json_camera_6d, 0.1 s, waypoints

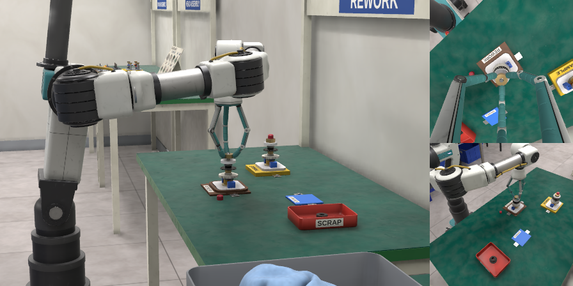R 39 30 2085, 0 98 19, 80 -11 59, 25, tips 0 -18 200, 16 9 199, -16 11 199. Camera 533, 0 -98 -19
{"arm": {"position": [0.039, 0.030, 2.085], "rotation": [-0.603, -0.148, 0.784, 0.798, -0.114, 0.592], "gripper": 0.025, "thumb": [0.000, -0.018, 0.200], "index": [0.016, 0.009, 0.199], "middle": [-0.016, 0.011, 0.199]}}

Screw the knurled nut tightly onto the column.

{"arm": {"position": [0.039, 0.031, 2.084], "rotation": [0.297, -0.182, 0.937, 0.955, 0.056, -0.292], "gripper": 0.010, "thumb": [0.000, -0.010, 0.198], "index": [0.005, 0.004, 0.195], "middle": [-0.006, 0.002, 0.195]}}
